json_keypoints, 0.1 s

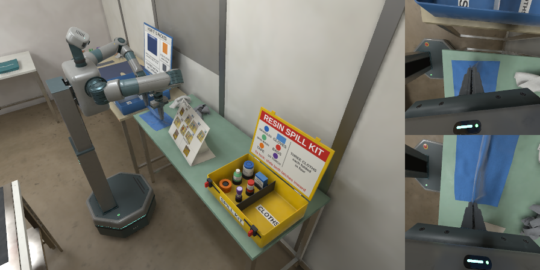R 477 -107 950, 1 0 -100, 100 4 1, 3. L 470 156 948, 1 0 -100, 98 21 1, 3. Base. Camera -176 -1662 2094, 43 65 -63, 82 -57 -4
{"right": {"points": [475.7, -107.7, 1070.4, 465.3, -107.6, 950.3, 487.9, -106.6, 950.4]}, "left": {"points": [469.8, 154.9, 1067.8, 481.5, 157.9, 947.9, 459.5, 153.2, 947.7]}, "base": [0.0, 0.0, 0.000]}

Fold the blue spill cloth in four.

{"right": {"points": [463.3, -107.8, 1050.6, 451.8, -107.6, 930.5, 476.4, -106.5, 930.7]}, "left": {"points": [456.2, 154.4, 1048.0, 466.6, 156.5, 928.0, 446.9, 153.3, 927.9]}, "base": [0.1, -0.2, 0.000]}
